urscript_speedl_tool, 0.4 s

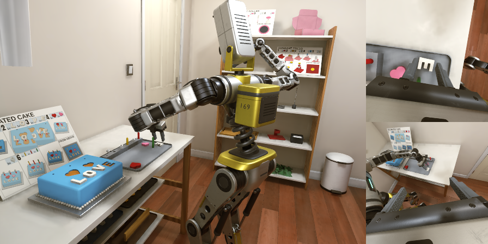R 285 41 1496, -77 62 -15, -15 5 99, 110. L -124 477 1393, 17 92 34, 90 0 -44, 45. Base. Camera 527, 1 26 97, 100 -4 0

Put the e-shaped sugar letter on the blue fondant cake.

speedl(in_tool([0.000, 0.000, 0.000, 0.00, 0.00, 0.00]), a=5) # right
rq_move(0) # right
speedl(in_tool([-0.002, 0.000, 0.005, 0.00, 0.00, 0.00]), a=5) # left
rq_move(118) # left
set_base([0.000, 0.000, 0.000])
